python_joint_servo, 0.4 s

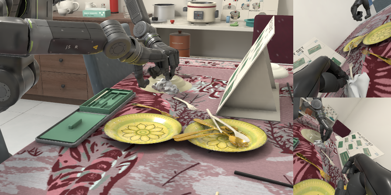R joints 73 80 -78 114 114 -31 -38, 460 -254 888, 21 27 -94, 58 74 34, 9, tips 18 30 106, 18 64 108, 7 44 74, -10 41 66, -22 39 60. L joints 110 33 -138 106 131 16 -32, 512 37 823, 23 -34 -91, -51 75 -41, 0, tips 15 -47 124, 25 -53 127, 5 -41 123, -10 -43 56, -22 -42 51. Torso joints 227. Base. Camera 479 -1302 1197, -3 95 -32, 100 3 -1
right.servo_j([1.281, 1.402, -1.355, 1.989, 1.992, -0.534, -0.666])
right.gripper.move(0.009)
right.move_thumb(0.018, 0.030, 0.106)
right.move_index(0.018, 0.064, 0.108)
right.move_middle(0.007, 0.044, 0.074)
right.move_ring(-0.010, 0.041, 0.066)
right.move_little(-0.022, 0.039, 0.060)
left.servo_j([1.926, 0.579, -2.408, 1.847, 2.278, 0.272, -0.559])
left.gripper.move(0.000)
left.move_thumb(0.015, -0.047, 0.124)
left.move_index(0.025, -0.053, 0.127)
left.move_middle(0.005, -0.041, 0.123)
left.move_ring(-0.010, -0.043, 0.056)
left.move_little(-0.022, -0.042, 0.051)
torso.move(0.227)
base.move(0.000, 0.000, 0.000)

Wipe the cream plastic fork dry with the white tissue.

right.servo_j([1.277, 1.400, -1.358, 1.987, 1.991, -0.530, -0.669])
right.gripper.move(0.008)
right.move_thumb(0.018, 0.030, 0.105)
right.move_middle(0.007, 0.044, 0.073)
right.move_little(-0.021, 0.039, 0.060)
left.servo_j([1.787, 0.482, -2.337, 1.694, 2.267, 0.264, -0.561])
left.move_thumb(0.017, -0.061, 0.118)
left.move_index(0.021, -0.040, 0.122)
left.move_middle(0.005, -0.038, 0.121)
left.move_ring(-0.011, -0.043, 0.056)
torso.move(0.228)
